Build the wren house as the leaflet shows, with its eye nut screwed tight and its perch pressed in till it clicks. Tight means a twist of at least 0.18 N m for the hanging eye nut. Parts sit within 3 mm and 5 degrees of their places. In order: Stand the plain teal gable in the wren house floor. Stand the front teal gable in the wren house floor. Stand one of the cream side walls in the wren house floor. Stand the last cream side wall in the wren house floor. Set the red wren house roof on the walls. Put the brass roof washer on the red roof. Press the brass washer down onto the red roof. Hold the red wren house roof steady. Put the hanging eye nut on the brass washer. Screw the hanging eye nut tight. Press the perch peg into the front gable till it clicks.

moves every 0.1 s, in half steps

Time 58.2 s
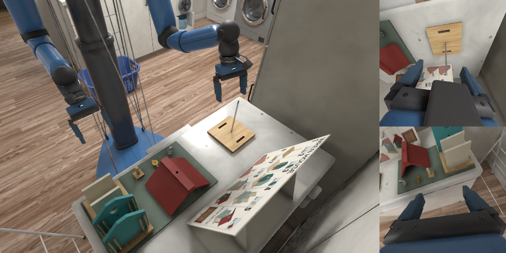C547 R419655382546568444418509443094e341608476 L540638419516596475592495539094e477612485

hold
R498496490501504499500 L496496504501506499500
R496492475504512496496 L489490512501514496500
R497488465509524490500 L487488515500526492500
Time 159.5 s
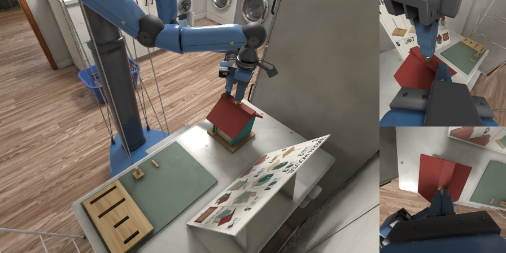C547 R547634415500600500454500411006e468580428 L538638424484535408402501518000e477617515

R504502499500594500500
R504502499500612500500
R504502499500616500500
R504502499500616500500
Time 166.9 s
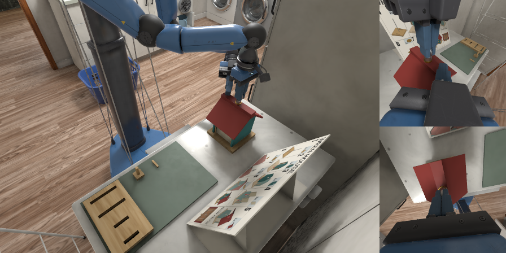C547 R547635415500600500416500445006e469579428 L538638424484535408402501518000e477617515

R504502499500616500500
R504502499500616500500
R504502499500616500500
R504502499500616500500
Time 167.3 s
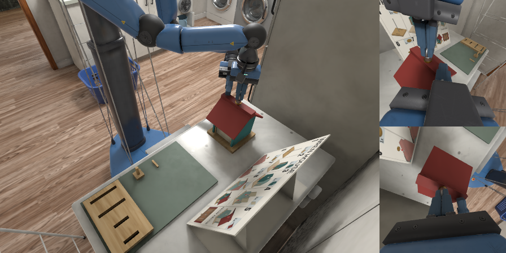C547 R547635415500600500405500532006e469579428 L538638424484535408402501518000e477617515

R504502499500616500500
R504502499500616500500
R504502499500616500500
R504502499500616500500
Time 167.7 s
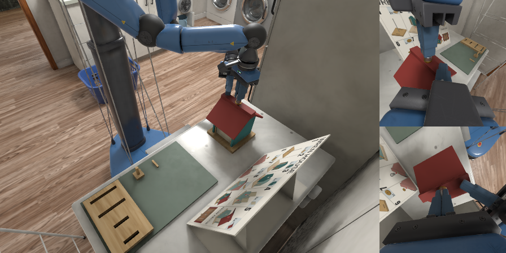C547 R547635415500600500465500594006e469579428 L538638424484535408402501518000e477617515

R504502499500616500500
R504502499500616500500
R504502499500616500500
R504502499500616500500
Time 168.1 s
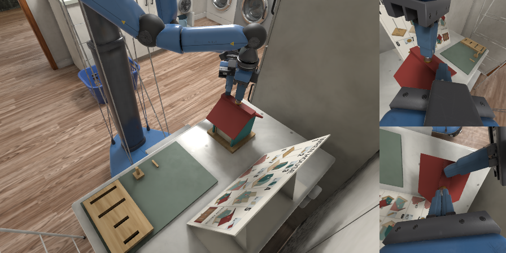C547 R547635415500600500551500586006e469579428 L538638424484535408402501518000e477617515

R504502499500616500500
R504502499500616500500
R504502499500616500500
R504502499500616500500
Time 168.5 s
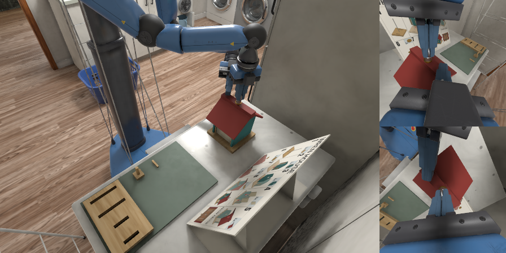C547 R547635415500600500599500513006e469579428 L538638424484535408402501518000e477617515

R504502499500616500500
R504502499500616500500
R504502499500616500500
R504502499500616500500
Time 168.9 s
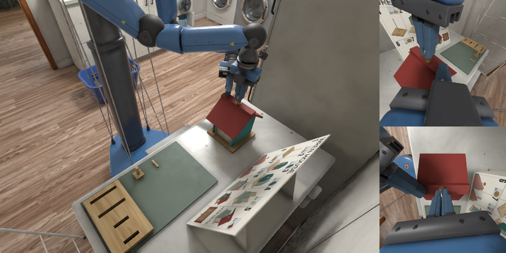C547 R547635415500600500572500431006e469579428 L538638424484535408402501518000e477617515

R504502499500616500500
R504502499500608500500
R504502499500566500500
R504502499500522500500
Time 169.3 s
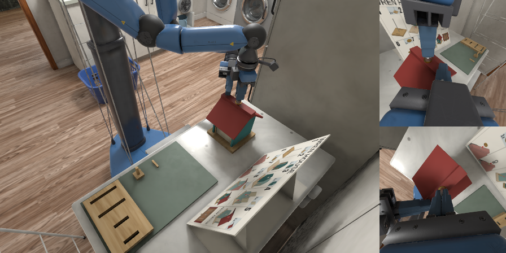C547 R547635415500600500508500400006e469580428 L538638424484535408402501518000e477617515

R504502499500504500500
hold
R504502499500500500536
hold
hold
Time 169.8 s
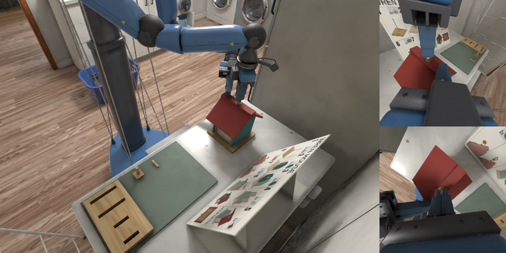C547 R547635415500600500505500400006e469580428 L538638424484535408402501518000e477617515

hold
hold
R502502499
hold
